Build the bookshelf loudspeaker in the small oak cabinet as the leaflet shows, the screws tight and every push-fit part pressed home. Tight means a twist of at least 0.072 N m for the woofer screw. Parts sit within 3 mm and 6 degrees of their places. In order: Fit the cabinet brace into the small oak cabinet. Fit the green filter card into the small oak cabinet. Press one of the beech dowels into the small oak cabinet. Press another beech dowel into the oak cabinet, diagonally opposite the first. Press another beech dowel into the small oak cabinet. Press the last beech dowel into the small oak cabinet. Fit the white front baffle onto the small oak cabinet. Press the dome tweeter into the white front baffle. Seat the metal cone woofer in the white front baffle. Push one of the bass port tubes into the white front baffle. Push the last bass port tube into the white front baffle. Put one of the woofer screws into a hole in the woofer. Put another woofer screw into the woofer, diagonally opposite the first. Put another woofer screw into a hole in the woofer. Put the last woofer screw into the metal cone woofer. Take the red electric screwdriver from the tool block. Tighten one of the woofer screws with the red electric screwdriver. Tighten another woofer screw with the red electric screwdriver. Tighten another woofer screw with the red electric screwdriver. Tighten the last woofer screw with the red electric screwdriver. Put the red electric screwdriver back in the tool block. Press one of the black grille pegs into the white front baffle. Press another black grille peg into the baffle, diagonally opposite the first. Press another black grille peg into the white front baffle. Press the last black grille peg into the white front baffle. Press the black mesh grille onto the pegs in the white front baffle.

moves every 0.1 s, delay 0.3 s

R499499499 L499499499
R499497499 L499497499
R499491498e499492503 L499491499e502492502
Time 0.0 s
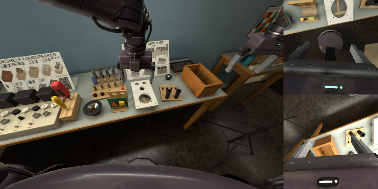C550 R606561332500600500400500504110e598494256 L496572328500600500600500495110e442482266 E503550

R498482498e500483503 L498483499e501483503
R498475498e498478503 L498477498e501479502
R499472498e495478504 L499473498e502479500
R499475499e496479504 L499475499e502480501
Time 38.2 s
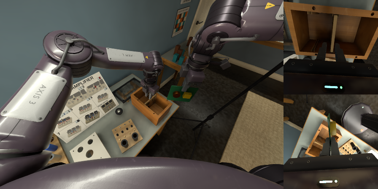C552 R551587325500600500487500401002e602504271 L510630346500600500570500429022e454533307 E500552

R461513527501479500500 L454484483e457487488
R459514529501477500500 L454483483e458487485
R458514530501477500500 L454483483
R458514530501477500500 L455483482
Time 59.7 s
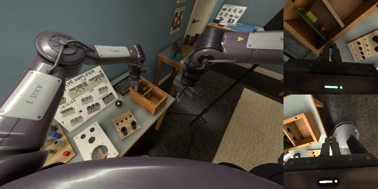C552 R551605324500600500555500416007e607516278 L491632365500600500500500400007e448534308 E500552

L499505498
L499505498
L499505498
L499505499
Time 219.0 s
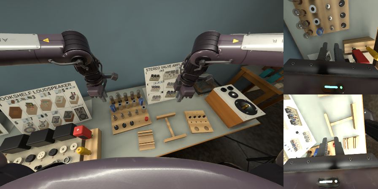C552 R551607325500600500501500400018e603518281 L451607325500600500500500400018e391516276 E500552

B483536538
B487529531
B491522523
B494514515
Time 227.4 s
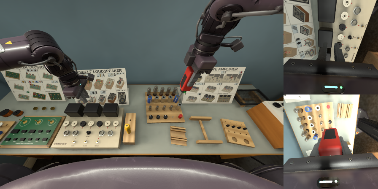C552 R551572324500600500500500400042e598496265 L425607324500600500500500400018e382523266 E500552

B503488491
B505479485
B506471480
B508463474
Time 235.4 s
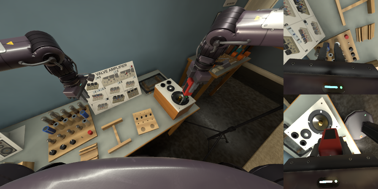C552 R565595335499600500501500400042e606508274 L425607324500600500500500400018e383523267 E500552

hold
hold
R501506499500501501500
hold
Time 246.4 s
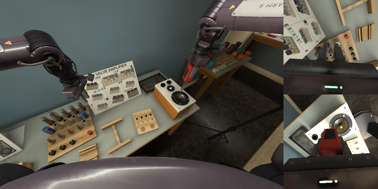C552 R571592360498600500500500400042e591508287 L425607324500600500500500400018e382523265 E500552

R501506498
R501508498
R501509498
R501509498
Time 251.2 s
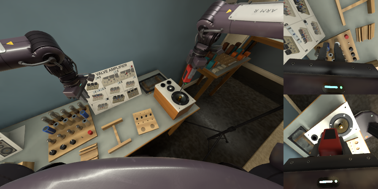C552 R571594361499600500500500400042e592511289 L426607324500600500500500400018e383523267 E500552

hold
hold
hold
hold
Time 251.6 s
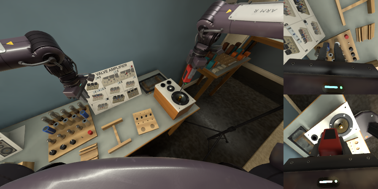C552 R571594361499600500500500400042e592511289 L426607324500600500500500400018e383523267 E500552

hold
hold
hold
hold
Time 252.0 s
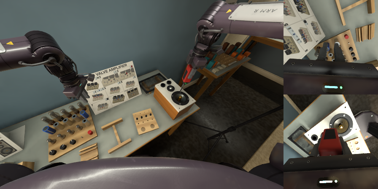C552 R571594361499600500500500400042e592511289 L426607324500600500500500400018e383523267 E500552

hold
R502502499
R502496499
R502490499
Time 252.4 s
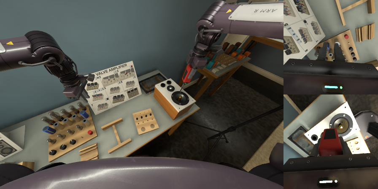C552 R571594361499600500500500400042e592511289 L426607324500600500500500400018e383523267 E500552

R501485497
R500490496
R499499497
hold
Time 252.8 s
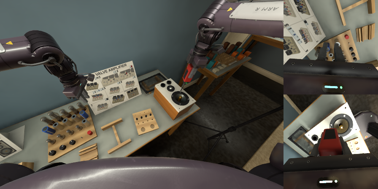C552 R571593360499600500500500400042e592510287 L425607324500600499500499400018e382523265 E500552

hold
hold
hold
R500501497
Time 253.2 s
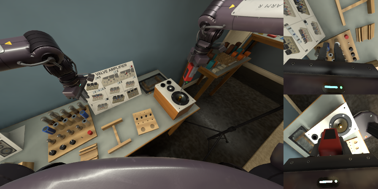C552 R571591360499600500500500400042e592510287 L425607324500600500500500400018e382523266 E500552

R500503497
R500504498
R500504499
R501506498
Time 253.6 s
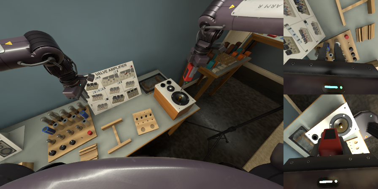C552 R571592360499600500500500400042e592510287 L425607324500600500500500400018e382523265 E500552

R501506498
R500503498
hold
R500503498
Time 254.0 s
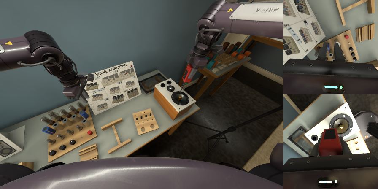C552 R571595360499600500500500400042e593511287 L425607324500600500500500400018e382523265 E500552

hold
hold
hold
R500504499
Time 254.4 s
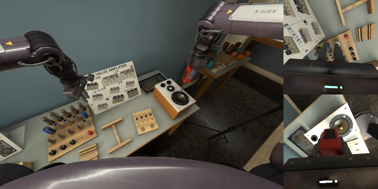C552 R571595360499600500501500400042e593511288 L425607324500600500500500400018e382523266 E500552

hold
hold
hold
hold
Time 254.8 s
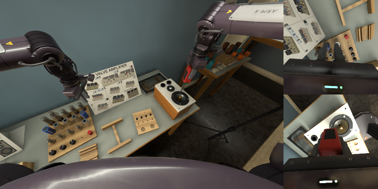C552 R571595360499600500501500400042e593511288 L425607324500600500500500400018e382523266 E500552

hold
R500505498
hold
hold
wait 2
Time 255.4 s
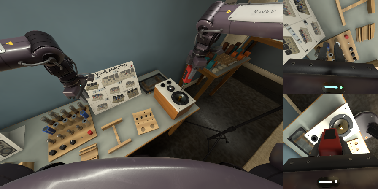C552 R571595360500600500500500400042e592511288 L425607324500600500500500400018e382523266 E500552

hold
hold
hold
R500506498
hold
hold
hold
hold
R501507499
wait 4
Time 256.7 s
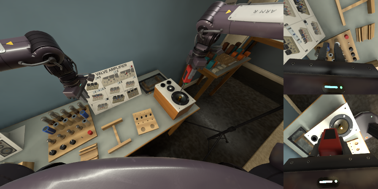C552 R571595361500600500500500400042e592511289 L425607324500600500500500400018e383523266 E500552

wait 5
R500503498500499501500
R500500498500498501500
R501499498500494501500
R500497498500491501500
R500495498500494501500
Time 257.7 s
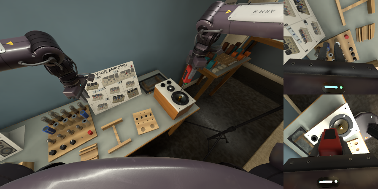C552 R571595360500600500501500400042e592511289 L425607324500600500500500400018e382523266 E500552

R500493498
R500493498
R500493498
hold
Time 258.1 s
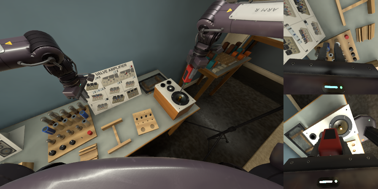C552 R571594360499600499510499401042e592511287 L425607324500600500500500400018e382523265 E500552

hold
hold
hold
R502493496
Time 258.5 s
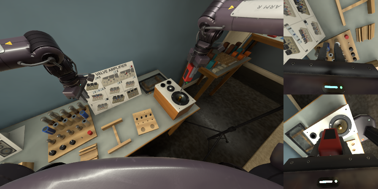C552 R571592360498600499510499401042e592510287 L425607324500600500500500400018e382523265 E500552

R504488491501501500500
R510491481501503500500e511494487
R516496472500505500500
R518498468500505500500
R517499470500505500500
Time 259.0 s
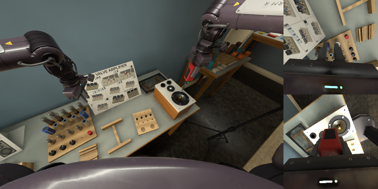C552 R572590357499600500509500400042e593509285 L425607324500600499500499400018e382523265 E500552

R512503478499504500500
R506505488
R502504495
hold
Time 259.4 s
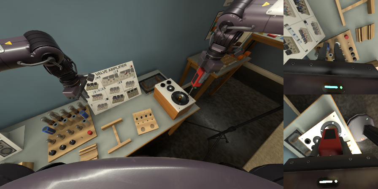C552 R579590345498600500501500400042e604508275 L425607324500600500500500400018e382523266 E500552

hold
hold
hold
hold
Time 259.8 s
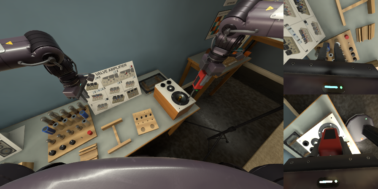C552 R581591344499600499501500400042e606509273 L425607324500600499500499400018e382523265 E500552

R500501499
R500503499501501499500
R500504499
R500504499500500500500
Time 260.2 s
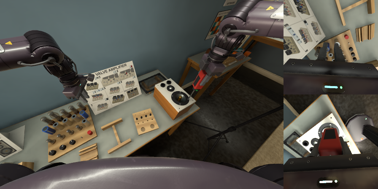C552 R580591344499600500501500400042e606509274 L425607324500600500500500400018e382523266 E500552

R500505498
R500505499
R501506499
R501506499
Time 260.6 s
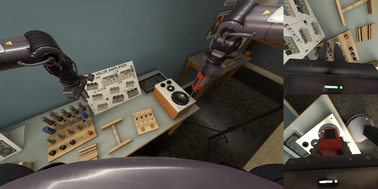C552 R581594344499600500500500400042e607510274 L425607324500600500500500400018e382523266 E500552

hold
hold
hold
R501507498
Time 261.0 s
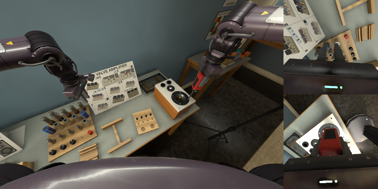C552 R581594344500600500500500400042e607511275 L425607324500600500500500400018e383523267 E500552

hold
hold
hold
hold
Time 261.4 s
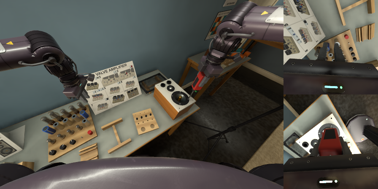C552 R581594344500600500500500400042e607511275 L425607324500600500500500400018e383523267 E500552

hold
hold
hold
R501506498
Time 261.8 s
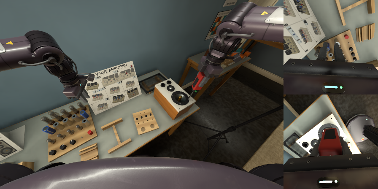C552 R581594344500600500500500400042e607511275 L425607324500600500500500400018e383523266 E500552

hold
R501506499
hold
R501506498
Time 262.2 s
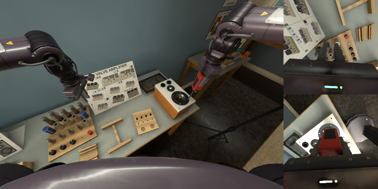C552 R581594344500600500500500400042e607511275 L425607324500600500500500400018e383523266 E500552

R501506498
hold
hold
R501506499
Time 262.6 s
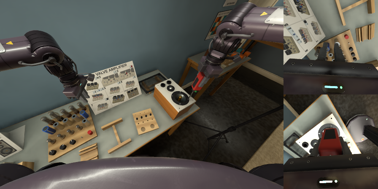C552 R581594344500600500500500400042e607511275 L425607324500600500500500400018e383523266 E500552

hold
R501506498
R501506498
hold
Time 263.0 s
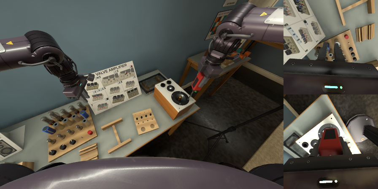C552 R581595344500600500500500400042e607511275 L425607324500600500500500400018e383523266 E500552

hold
hold
hold
hold
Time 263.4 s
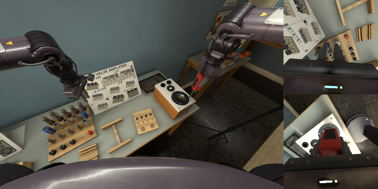C552 R581595344500600500500500400042e607511275 L425607324500600500500500400018e383523266 E500552

hold
hold
hold
hold
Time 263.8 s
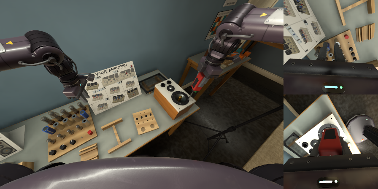C552 R581595344500600500501500400042e607511275 L425607324500600500500500400018e383523266 E500552

hold
hold
hold
hold
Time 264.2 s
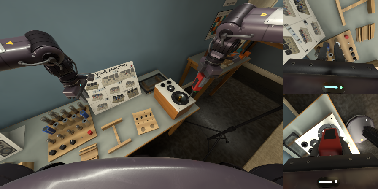C552 R581595344499600500502500400042e607511275 L425607324500600500500500400018e382523266 E500552

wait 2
R501502499
R501499498500500501500
R501498498500495501500
R501497498500492500500e496496501
R500495498500494500500
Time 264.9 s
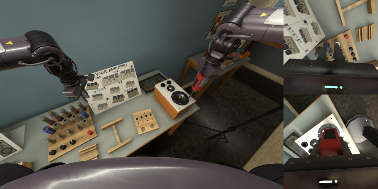C552 R581595344500600500502500400042e607511275 L425607324500600500500500400018e382523266 E500552

R500493498
R499492498
R499493499
hold
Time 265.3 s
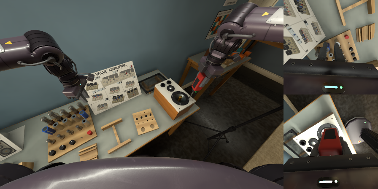C552 R581594343499600500510500401042e606510274 L425607324500600500500500400018e382523265 E500552

R500498499
hold
hold
hold
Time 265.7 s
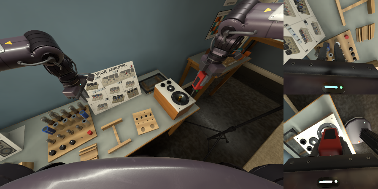C552 R581592344499600500510500401042e606509274 L425607324500600500500500400018e382523266 E500552

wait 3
R499491498
R498482497
R492474494
R484470488
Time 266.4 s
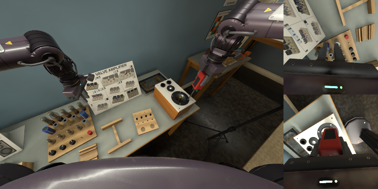C552 R581592343499600499510499401042e606509274 L425607324500600500500500400018e382523266 E500552

R474473481e492486493
R466480477e492488494
R463484475500500499500e493491496
R463485475e490488496
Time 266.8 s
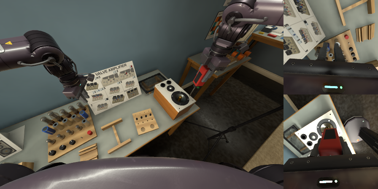C552 R575581340499600500510500401042e604506271 L425607324500600500500500400018e382523265 E500552

R466486477e487484494
R469488479e488487496
R477490484e492493499
R485493489
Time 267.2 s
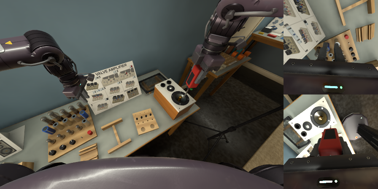C552 R560574330500600500511500401042e602500268 L425607324500600500500500400018e382523266 E500552

R493496494
R499499498500500500500
R501499499
hold
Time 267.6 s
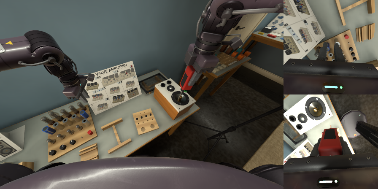C552 R550571324500600500511500401042e599496266 L425607324500600500500500400018e383523266 E500552

R501498498
hold
hold
hold
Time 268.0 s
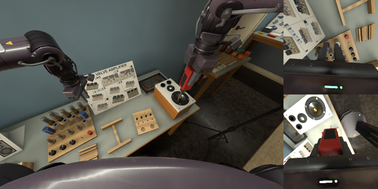C552 R550571324500600500510500401042e599496266 L425607324500600500500500400018e382523266 E500552

R502499499
hold
hold
R500498498
B500502501
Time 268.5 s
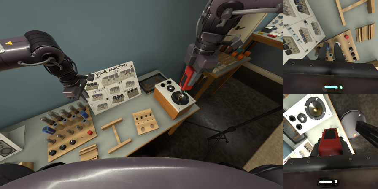C552 R551571324500600500510500401042e599496266 L425607324500600500500500400018e382523266 E500552

B498507505
B496515510
B494523516
B493530522
B491536527
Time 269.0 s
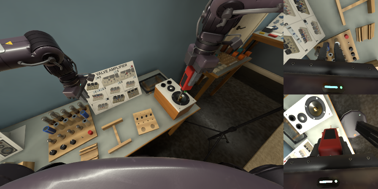C552 R550571324500600500510500401042e598496266 L425607324500600500500500400018e381523266 E500552

B489542530
B487547534
B486552537
B485555540
